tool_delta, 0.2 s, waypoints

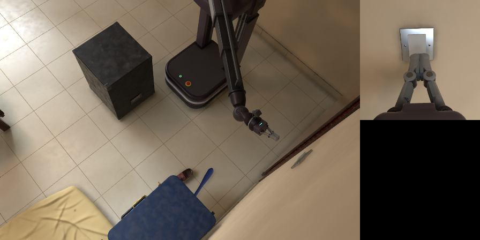R 446 1212 433, 64 -32 -70, -74 -2 -67, 0. Camera 2560, 3 92 39, 100 -4 0

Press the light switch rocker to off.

R497477512500500501500
